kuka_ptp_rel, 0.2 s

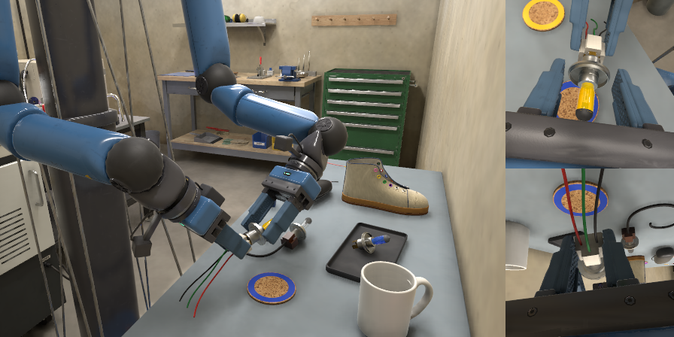R joints -8 -15 101 37 -66 -77, 397 -44 104, 28 60 -75, -95 29 -12, 30. L joints -5 4 79 51 -91 72, 413 10 115, -17 -76 -62, -95 30 -11, 54. Torso joints 845. Base. Camera 750 -472 436, -56 76 -33, 81 59 0

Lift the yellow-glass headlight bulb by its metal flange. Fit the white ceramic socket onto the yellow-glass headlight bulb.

R: PTP_REL {A1 2.00, A2 1.19, A3 -1.28, A4 2.76, A5 -3.45, A6 -3.01}
R: GRIP(0.1)
L: PTP_REL {A1 1.97, A2 1.03, A3 -4.03, A4 4.84, A5 -1.41, A6 -0.77}
